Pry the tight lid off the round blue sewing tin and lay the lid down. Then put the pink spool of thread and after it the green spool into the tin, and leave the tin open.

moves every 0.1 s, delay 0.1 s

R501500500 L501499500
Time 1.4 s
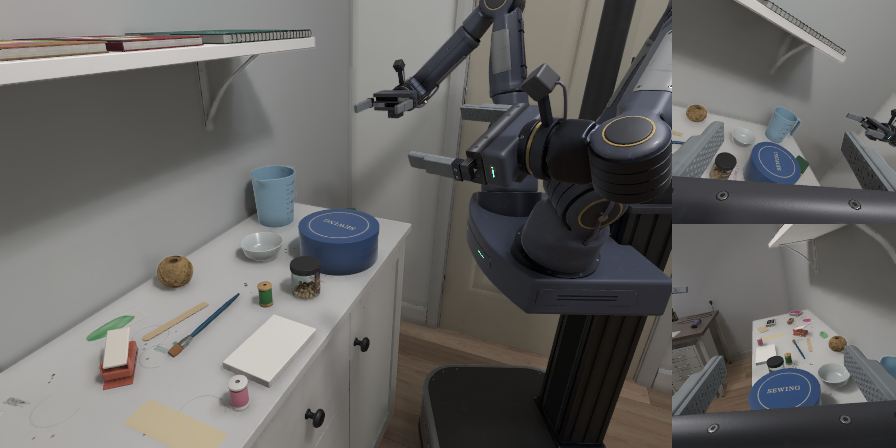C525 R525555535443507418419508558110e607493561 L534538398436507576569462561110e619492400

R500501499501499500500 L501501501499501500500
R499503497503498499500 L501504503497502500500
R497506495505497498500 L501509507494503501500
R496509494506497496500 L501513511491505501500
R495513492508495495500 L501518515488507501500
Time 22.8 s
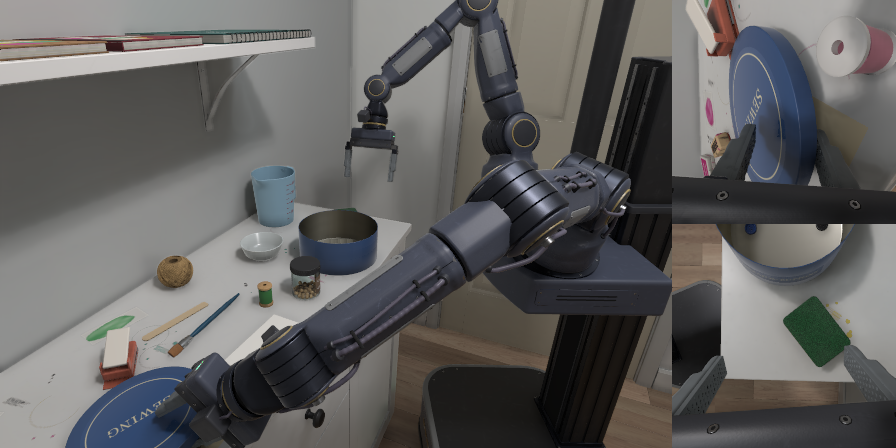C525 R521600529489595470406500535110e588494551 L445626354427565522563576482051e552553368

L514499498
L513498498
L515498496
L517497496
L516492497
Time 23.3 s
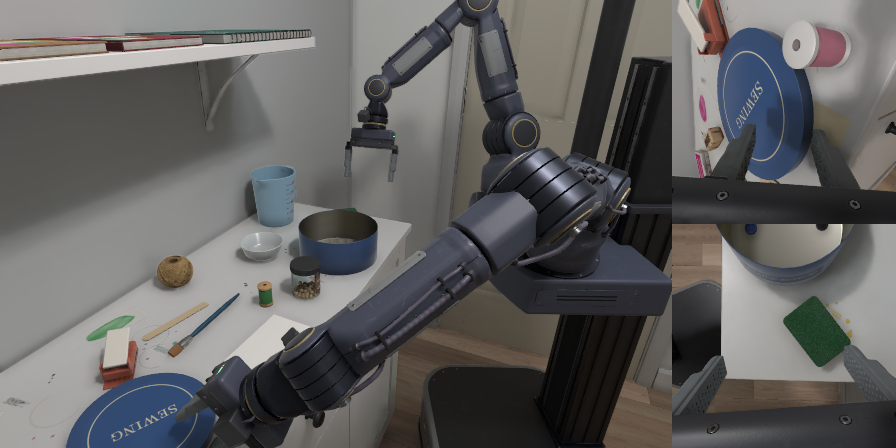C525 R521600529489595469406500535110e588494551 L453626352428566521563575482051e558549365

L512486498
L508487498502497499500
L503490500505494499500
L500491501507491499500
L500489501508488498500
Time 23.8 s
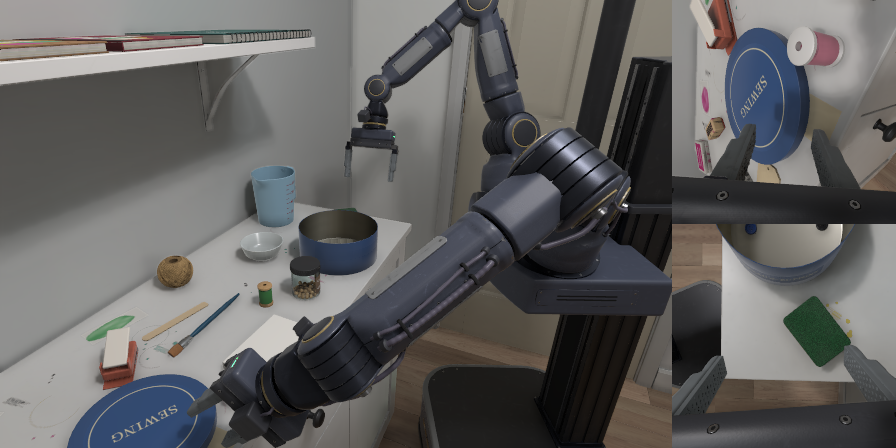C525 R521600529489595470406500535110e588494551 L457621351427566520565575489051e562543364

L501489501509486498500
L501489502510485498500
L501490503510486498500
L502490504510485498500
L502491505510485498500
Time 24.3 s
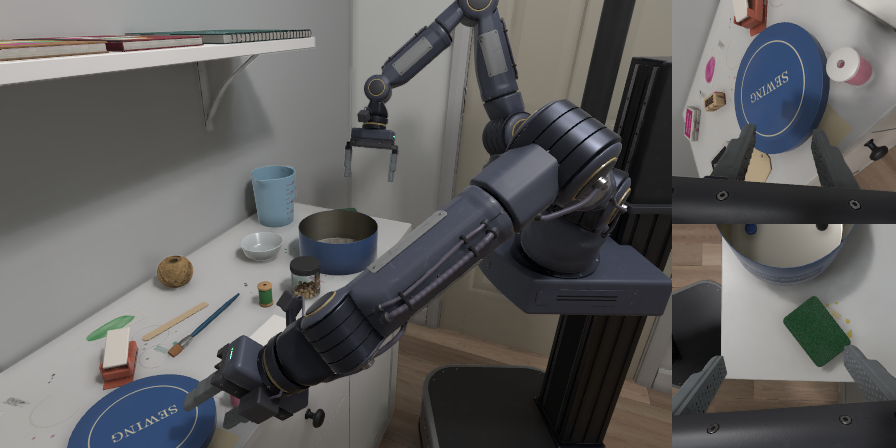C525 R521600529489595470406500535110e588494551 L457616351426566513567572519051e562536367

L502492505511485498500
L502493506510486498500
L503493507510486498500
L503494508510486498500
L503496508510485498500
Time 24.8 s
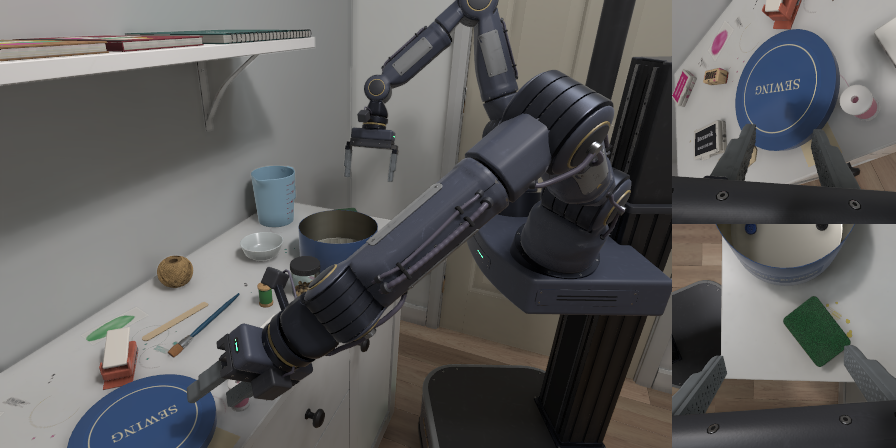C525 R521600529489595470406500535110e588494551 L458613354426567506560562550051e561529372

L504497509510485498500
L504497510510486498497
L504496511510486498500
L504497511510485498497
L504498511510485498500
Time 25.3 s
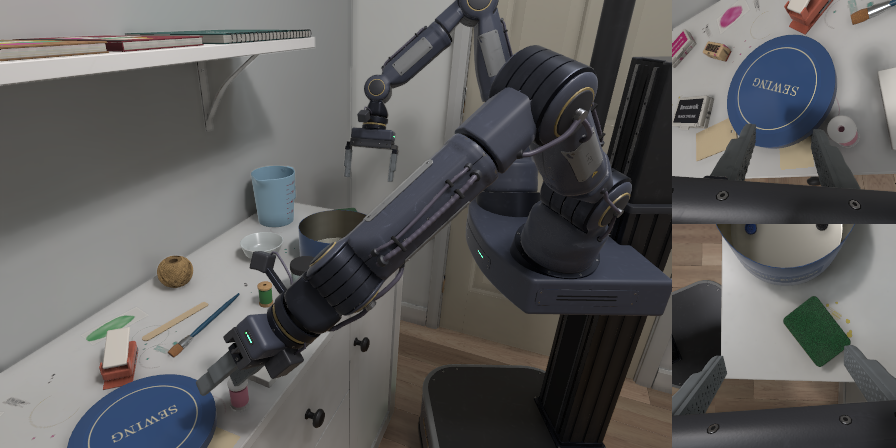C525 R521600529489595470406500535110e588494551 L459611359428570499546548575048e560523380

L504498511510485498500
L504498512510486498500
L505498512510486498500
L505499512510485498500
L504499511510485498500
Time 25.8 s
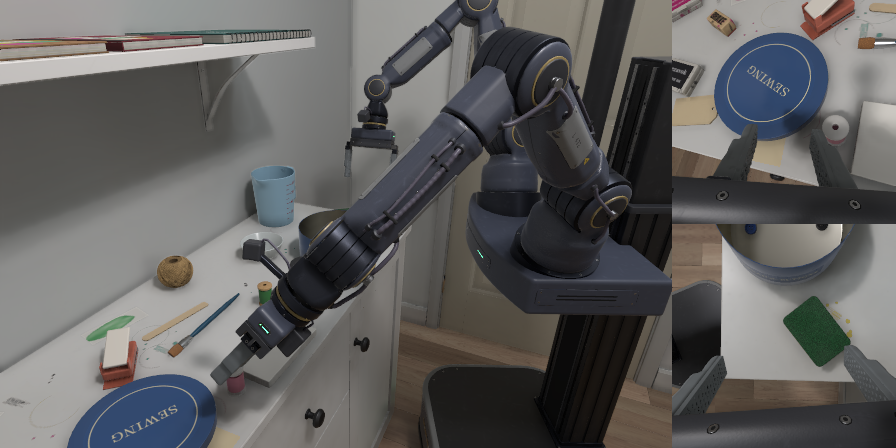C525 R521600529489595470406500535110e588494551 L461611365432573493524530592048e556517390

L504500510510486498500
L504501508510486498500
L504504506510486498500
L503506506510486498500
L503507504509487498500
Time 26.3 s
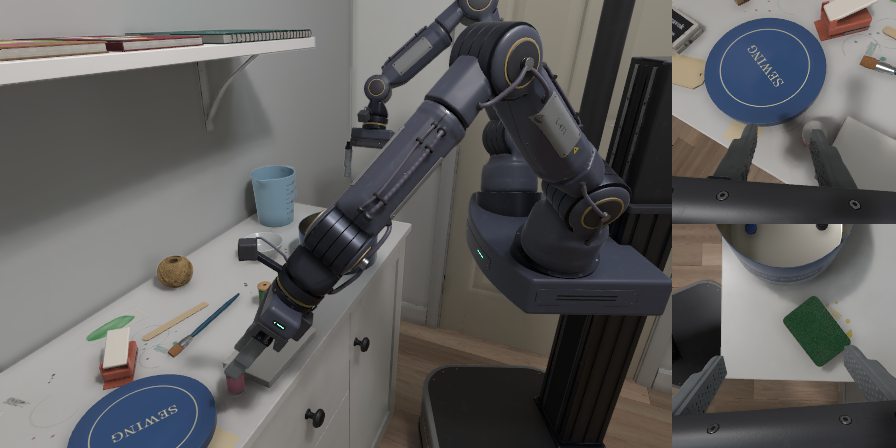C525 R521600529489595469406500535110e588494551 L463612369438578490499511599048e552515401

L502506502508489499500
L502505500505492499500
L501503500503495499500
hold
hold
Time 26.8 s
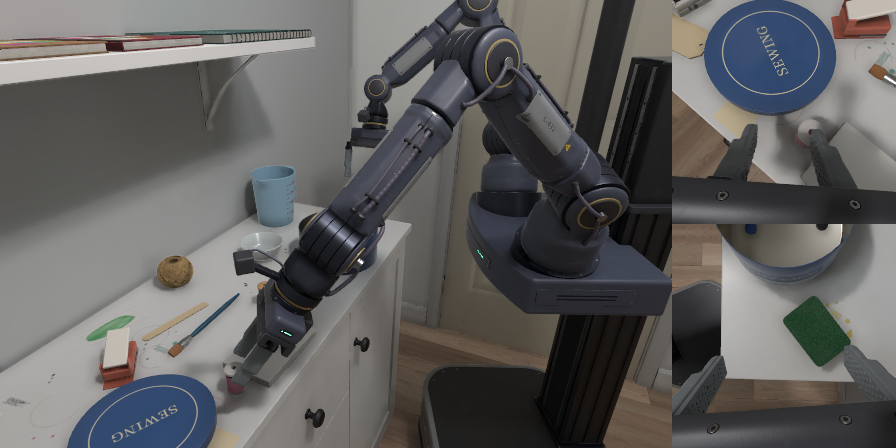C525 R521600529489595469406500535110e588494551 L463615370441580489483501599048e548516406

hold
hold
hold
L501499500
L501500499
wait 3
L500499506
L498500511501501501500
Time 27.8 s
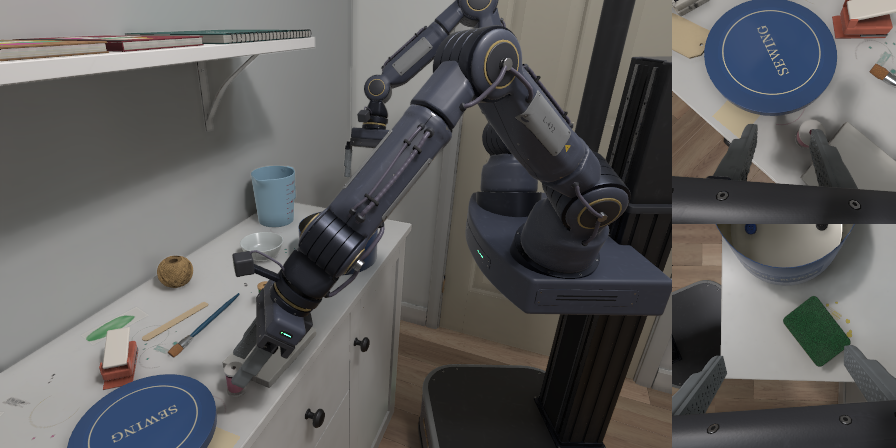C525 R521600529489595469406500535110e588494551 L463616370441580489484501599048e548517406

L493505517501501502500
L491511518500501502500
L490517513
L492519504
L494516500
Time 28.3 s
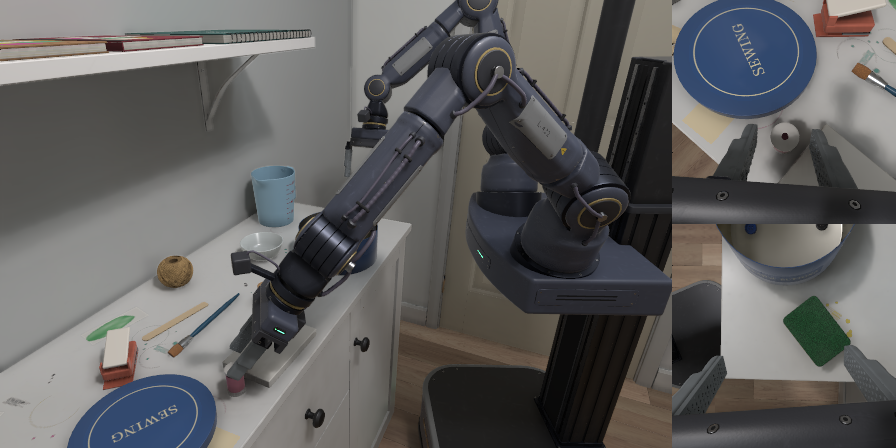C525 R521600529489595469406500535110e588494551 L459620377439579491485500599048e546519407

L496512500
L498506499
hold
hold
hold
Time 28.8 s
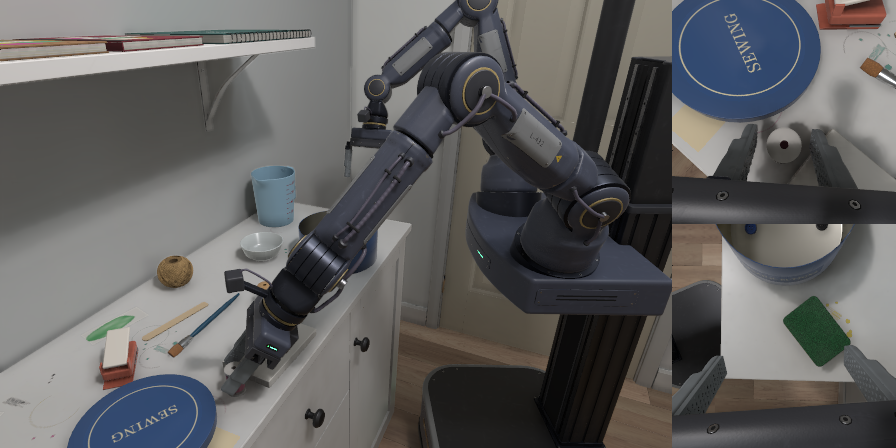C525 R521600529489595469406500535110e588494551 L457626377439579491485500599048e543524405

L501499501500500501460
L501499501500500501460
L501499500500500500460
L501499500500500500460
hold
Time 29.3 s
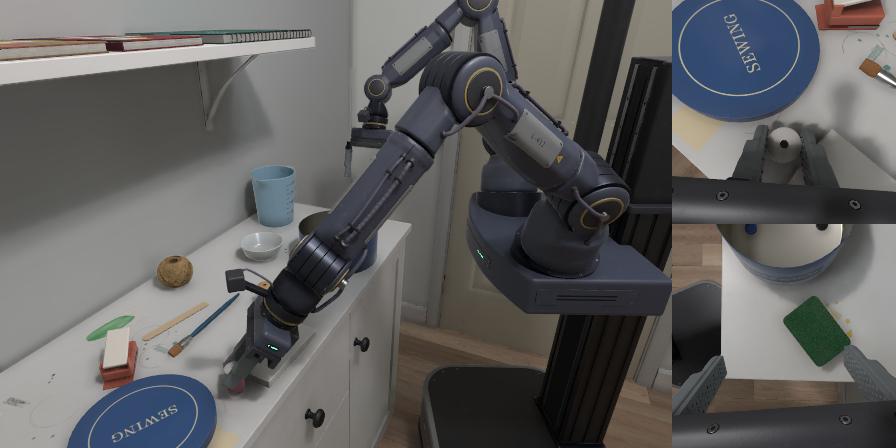C525 R521600529489595469406500535110e588494551 L457626377439579491485500599028e543524404

hold
L501496500
L501490500
L502479502500501500500
L502467505
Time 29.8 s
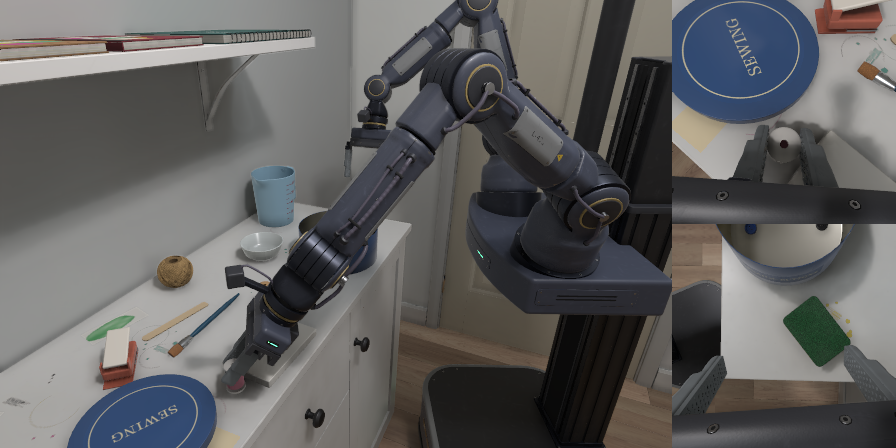C525 R521600529489595469406500535110e588494551 L457623377439579491485500599027e544523405

L505460513500502500500
L508459526500505500500
L512465538500508500500
L515476547500510500500
L516488552500510500500
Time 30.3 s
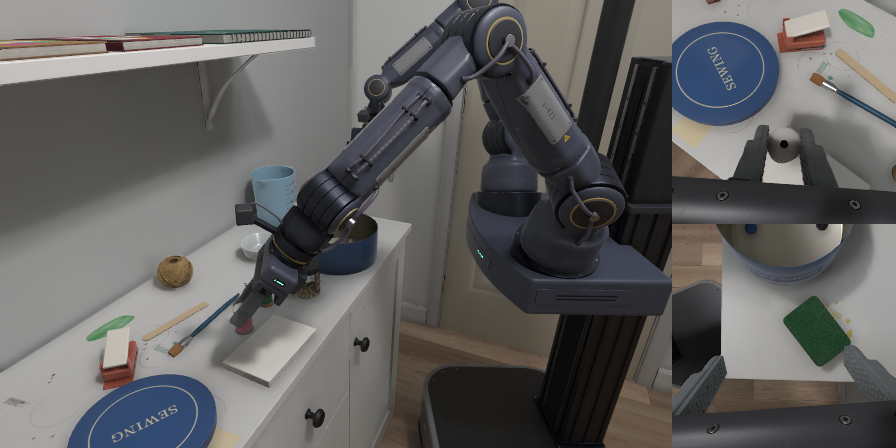C525 R521600529489595469406500535110e588494551 L461604390438578497494500600027e552510415

L517493556500511500500
L517496555500511500500
L517497555500511500500
L517497556500511500500
L517496555500511500500
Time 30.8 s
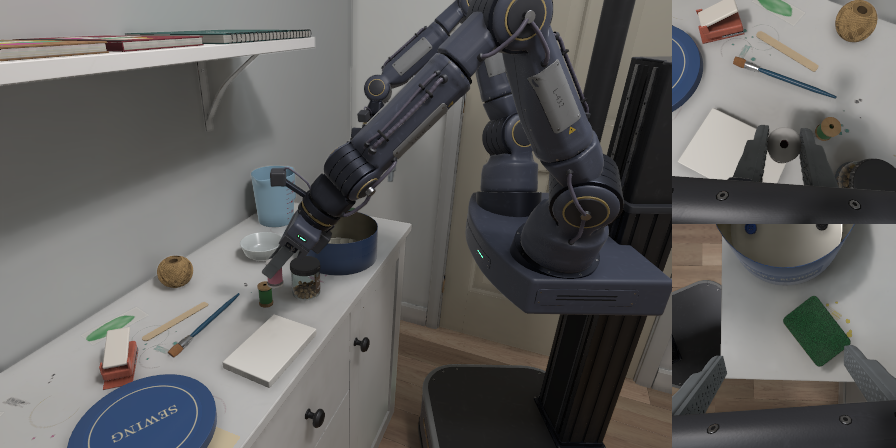C525 R521600529489595469406500535110e588494551 L470602419438578509514500599027e561502420

L517496555500511500500
L517496555500511500500
L517497556501512500500
L517497554501511500500
L518496555500511500500
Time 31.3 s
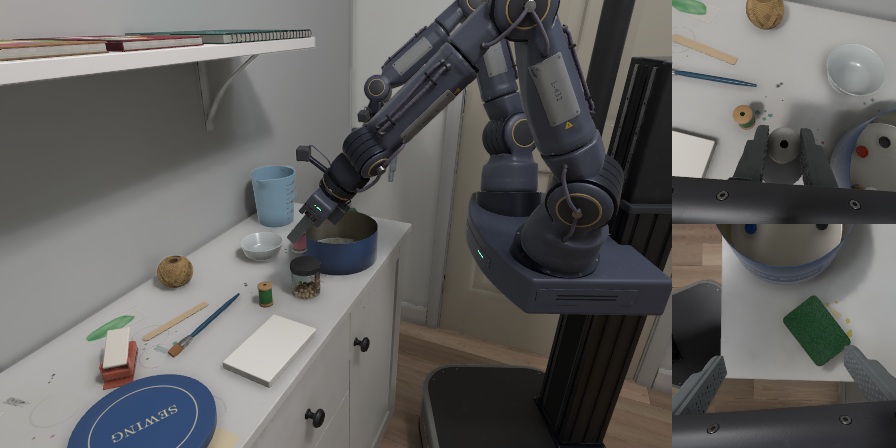C525 R521600529489595469406500535110e588494551 L479600448442578521534500594027e567498427

L518496556500511500500
L518497554500511500500
L518497555500511500500
L517496552500511500500
L515497545501510500500
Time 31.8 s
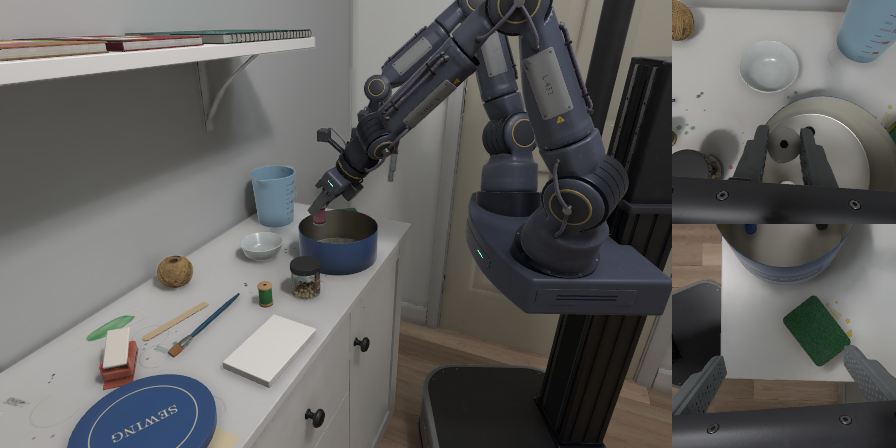C525 R521600529489595469406500535110e588494551 L489599478447578532552501585027e571496439

L512499535501508500500
L507501521500505500500
L504502511
hold
hold
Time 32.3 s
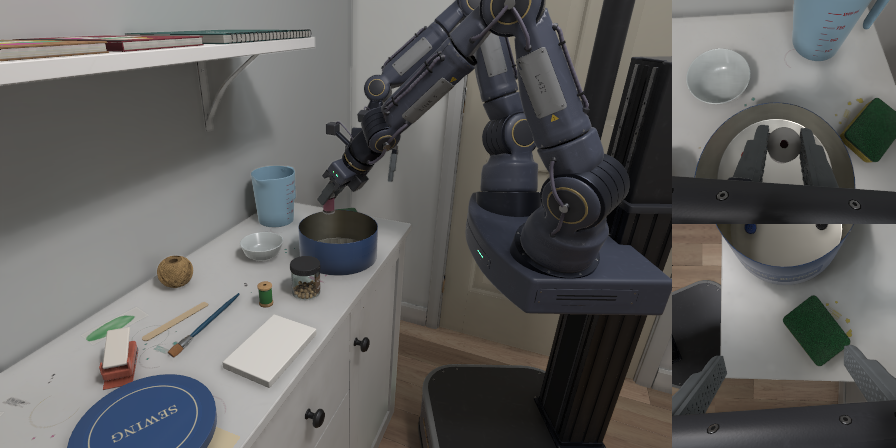C525 R521600529489595469406500535110e588494551 L493599491451579538561500579027e572497446

hold
hold
hold
L501499498
hold
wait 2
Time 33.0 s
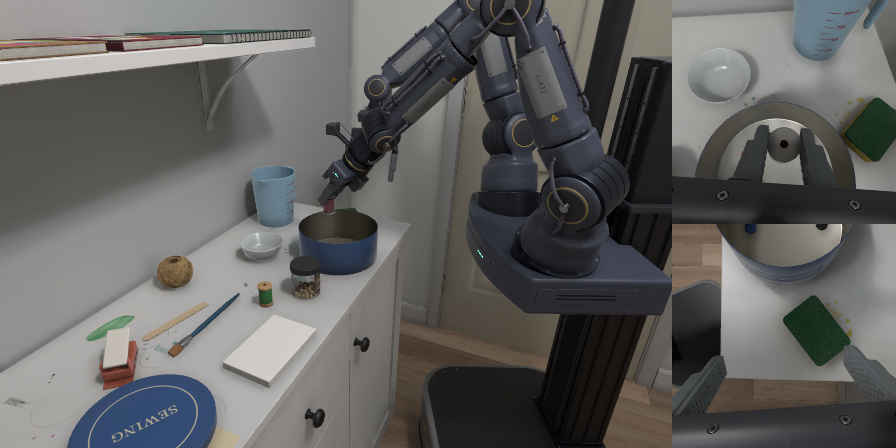C525 R521600529489595469406500535110e588494551 L493599491451578538561500579027e572497445

L500504501500503500500
L500509502500506500500
L499519504500510500500
L499528506500512499500
L499534505500509499500
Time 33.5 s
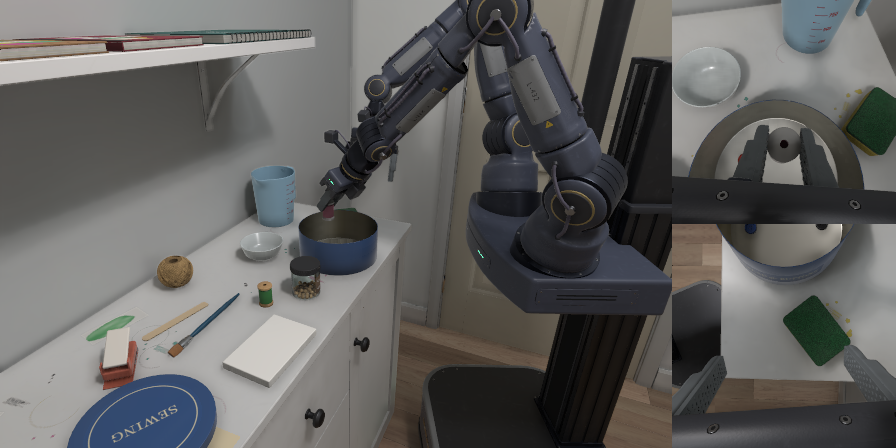C525 R521600529489595469406500535110e588494551 L493605492455579542569500573027e565500441

L500536503501506500500
L501533501
L501528499
L502520499
L501513499500500500513
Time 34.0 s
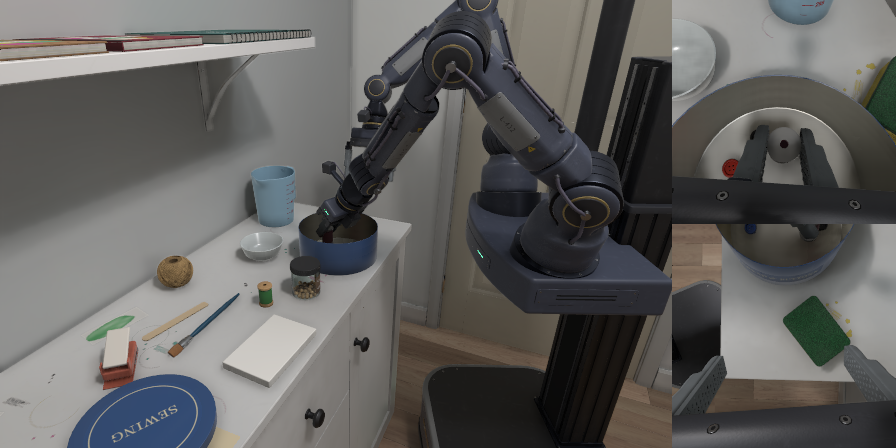C525 R521600529489595469406500535110e588494551 L492623494459579546574500567027e547513430

L501505500
L501501500
hold
hold
hold
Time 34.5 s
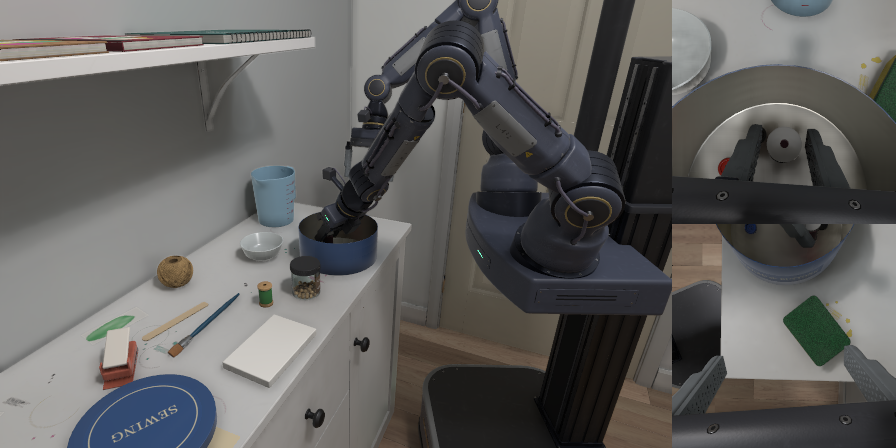C525 R521600529489595469406500535110e588494551 L492625494459579546574500567040e544517428

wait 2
L501494500
L501487500
L501476499
L499467495
L496461488499501500500e532472514
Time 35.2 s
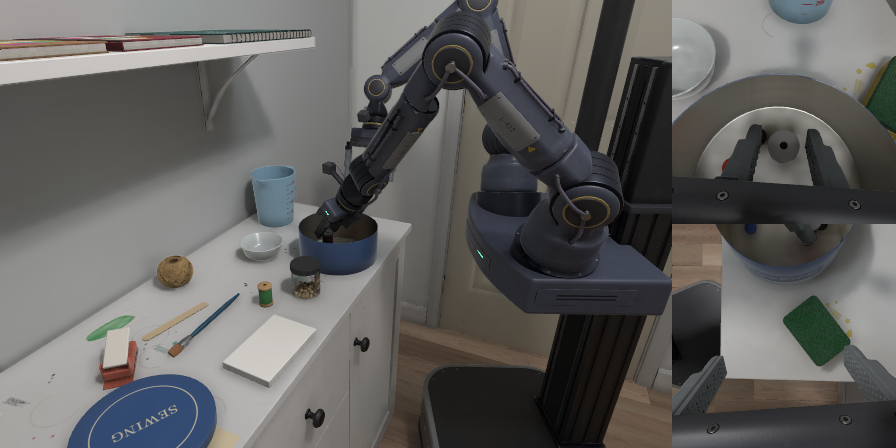C525 R521600529489595469406500535110e588494551 L492620493459579546574500567040e548512430

L492458480499502500503
L487467468498503499500
L483480459498504499500
L481493454498504499500
L480501451498504499500
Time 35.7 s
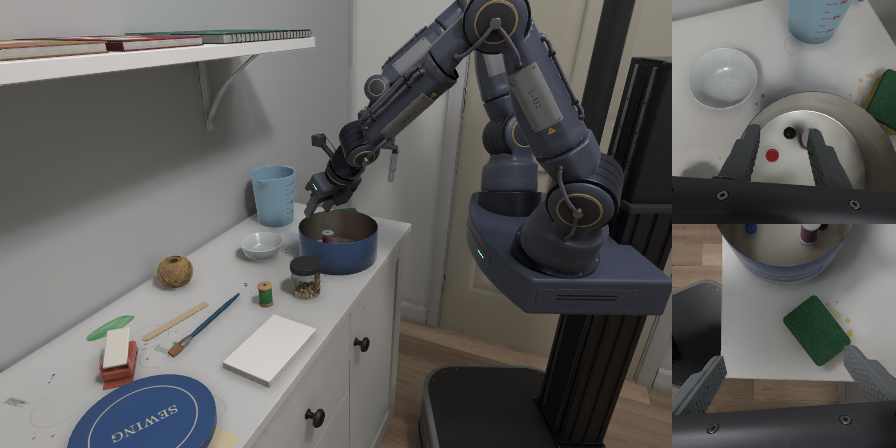C525 R521600529489595469406500535110e588494551 L487603481462580546577501564043e561502431

L480506452499504498500
L480507452499504498500
L480506452498504499503
L481506454498504499500
L481507453498504499500
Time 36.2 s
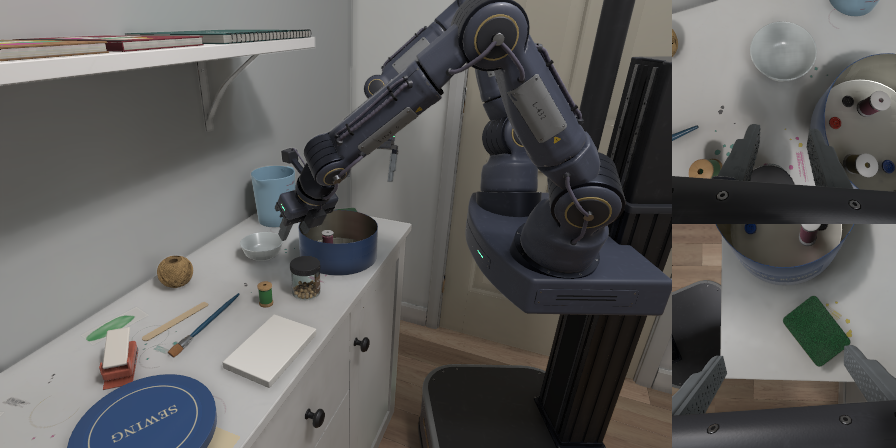C525 R521600529489595469406500535110e588494551 L475605456467583546582500558043e554507420

L481507454498504499504
L484509460498504499500
L488512469499503500500
L493512483499502500500
L498510494
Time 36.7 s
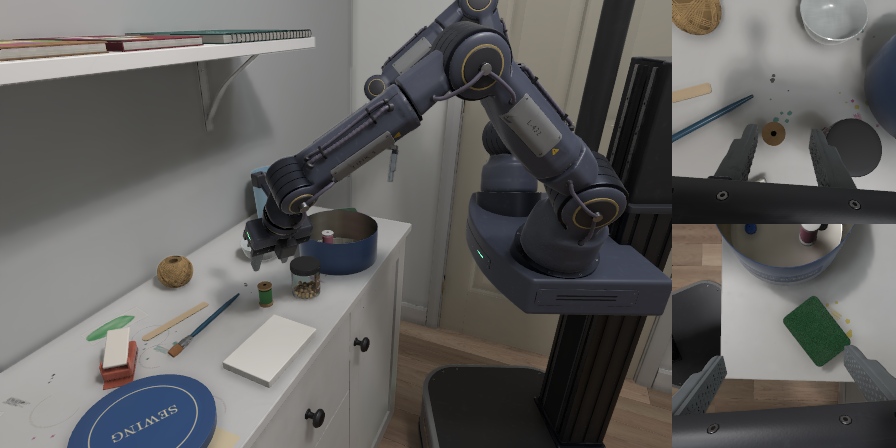C525 R521600529489595469406500535110e588494551 L465610434472585546586500552047e546516412

L500506499
L501502500500500500500
hold
hold
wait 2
L501499502
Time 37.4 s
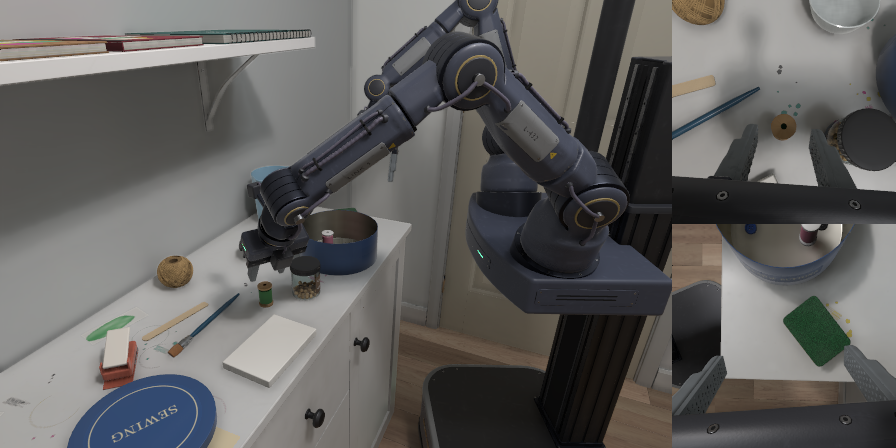C525 R521600529489595469406500535110e588494551 L464613432473585545586500551047e545519411

hold
hold
hold
L501502501
L500506502
L498514504
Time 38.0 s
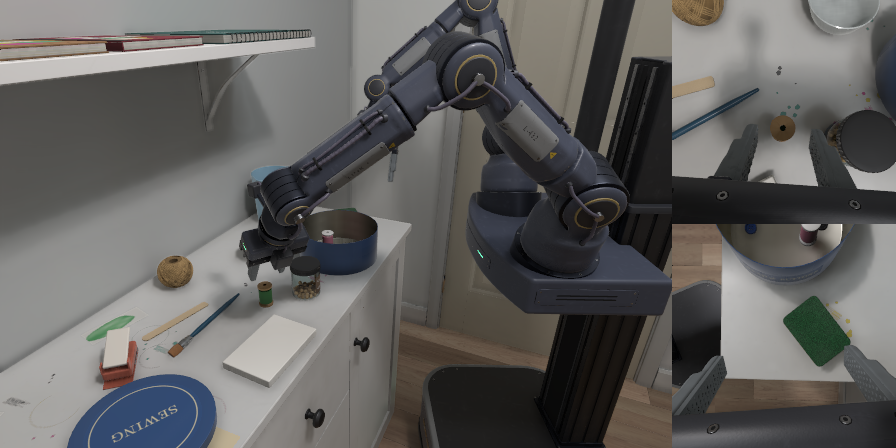C525 R521600529489595469406500535110e588494551 L464614432473585545586500551047e545519412

L496519506
L496521508500501500500
L497519507
L498515505
L499510503
